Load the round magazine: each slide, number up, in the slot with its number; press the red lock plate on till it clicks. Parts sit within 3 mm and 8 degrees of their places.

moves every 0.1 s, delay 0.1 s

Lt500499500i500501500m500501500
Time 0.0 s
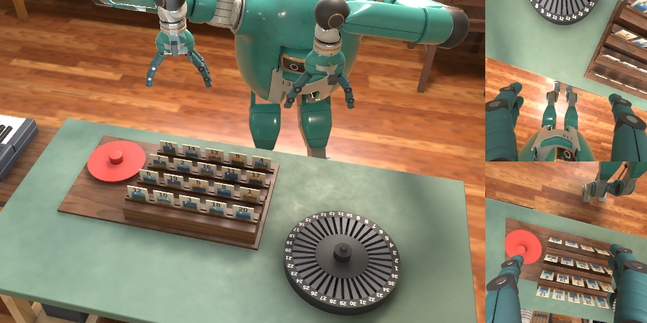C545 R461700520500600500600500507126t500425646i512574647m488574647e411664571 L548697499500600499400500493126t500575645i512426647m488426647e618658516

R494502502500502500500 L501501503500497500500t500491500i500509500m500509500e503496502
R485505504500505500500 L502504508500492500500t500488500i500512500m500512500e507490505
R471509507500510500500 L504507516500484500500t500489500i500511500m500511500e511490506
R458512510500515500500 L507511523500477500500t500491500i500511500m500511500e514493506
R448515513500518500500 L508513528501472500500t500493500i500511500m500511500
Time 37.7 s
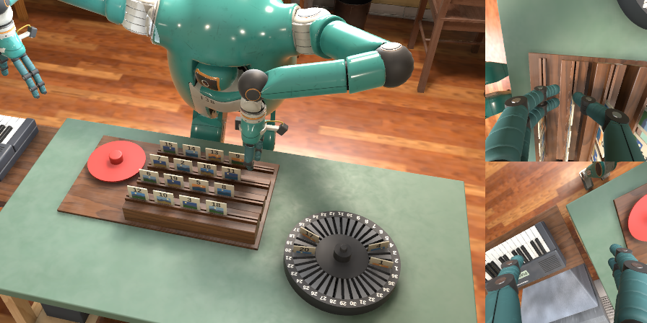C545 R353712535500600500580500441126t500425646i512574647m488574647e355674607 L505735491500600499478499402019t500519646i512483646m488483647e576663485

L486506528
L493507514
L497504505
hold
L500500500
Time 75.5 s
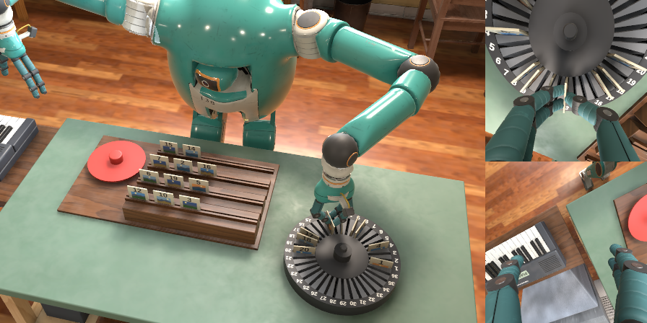C545 R353712536500600500580500440126t500425646i512574647m488574647e355674607 L553743446504600501403505475000t500505644i512492646m488492645e602678498

hold
hold
hold
hold
hold
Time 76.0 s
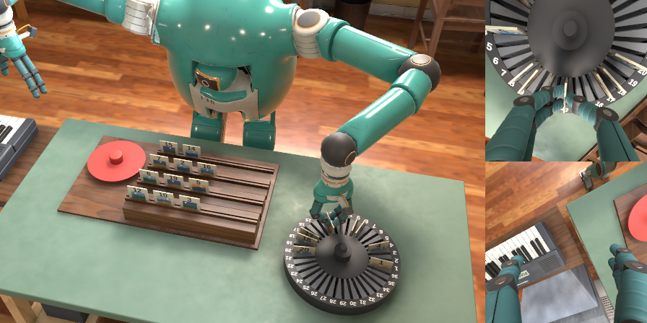C545 R353712536500600500580500441126t500425646i512574647m488574647e355674607 L553744446505600501403505475000t500505644i512492646m488492645e602679498

Lt500485492i500513494m500513494
Lt500501500i500501500m500501500
Lt500501500i500499500m500499500
Lt500502500i500497500m500497500
Lt500502500i500496500m500496500
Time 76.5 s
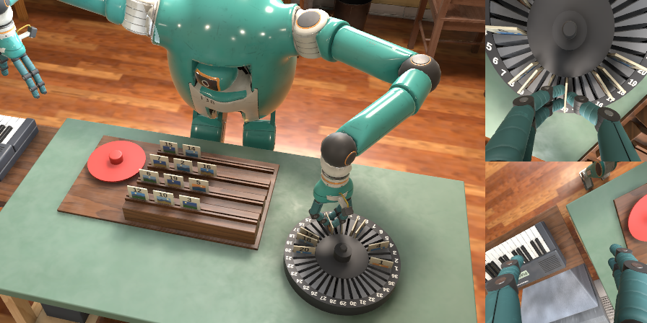C545 R353712536500600500580500440126t500425646i512574647m488574647e355674607 L553744446504600501403505475001t500508645i512491646m488491646e602679498

Lt500509500i500492500m500492500
Lt500510500
Lt500508500m500495500
hold
Lm500499501
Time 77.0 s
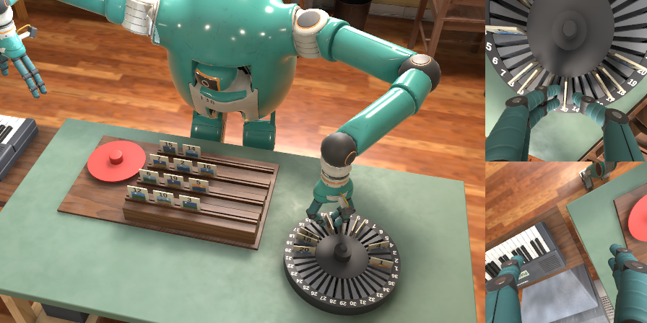C545 R353712536500600500580500440126t500425646i512574647m488574647e355674607 L553744446504600501403505475018t500518645i512484646m488483646e602679498

L500494501
L499485501500499500500i500498501
L488478507499495500500i500499501
L471477516500488501500
L456480524500482501500
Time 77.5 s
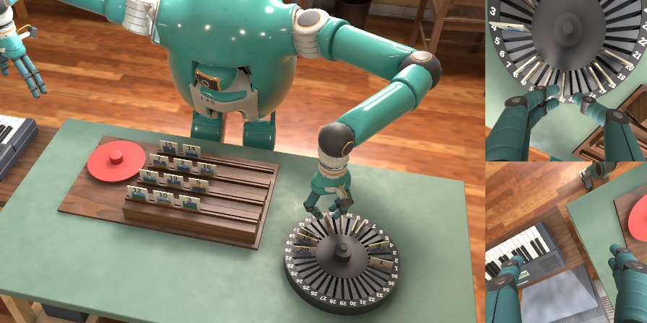C545 R353712535500600500580500441126t500425646i512574647m488574647e355674607 L550737448504600501405504470020t500519645i512482647m488482647e602677499

L447487529500478501500
L443493532500476501500e476495482
L442497533500475501500
L442499533500475501500
L441499532499475501500
